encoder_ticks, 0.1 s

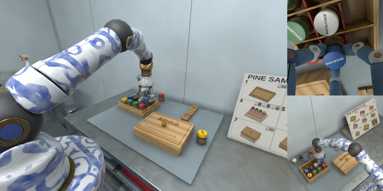R joints -1 60 27 59 -25 68 72, 642 145 934, -3 -1 -100, 70 -71 -2, 30, tips 0 -24 146, 19 11 146, -21 12 146. Torso joints 591. Base. Camera 69 -336 1282, 69 61 -39, 65 -76 -5
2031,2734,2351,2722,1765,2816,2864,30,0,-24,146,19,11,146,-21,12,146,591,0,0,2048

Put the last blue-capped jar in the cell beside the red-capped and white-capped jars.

2029,2749,2344,2727,1763,2795,2866,16,0,-15,142,8,6,141,-9,3,140,591,0,0,2048
